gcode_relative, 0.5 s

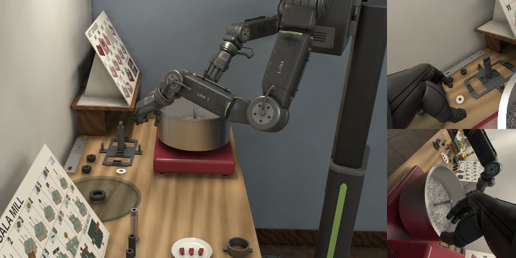R 396 -59 243, 37 7 -93, -12 99 3, 24, tips 12 21 104, 18 58 105, 3 58 105, -10 58 102, -23 60 91. L 506 248 181, 12 -25 -96, -93 -37 -2, 30, tips 13 -10 105, 12 -68 106, 5 -37 63, -8 -34 55, -18 -33 50. Base. Camera -145 1520 795, 33 -85 -40, -92 -38 5

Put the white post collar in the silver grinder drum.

T1 G91 G1 X0.0 Y0.0 Z0.0 A0.0 B0.0 C0.0 S23.8
T2 G91 G1 X42.6 Y25.7 Z-75.9 A-4.9 B-1.7 C19.6 S30.1
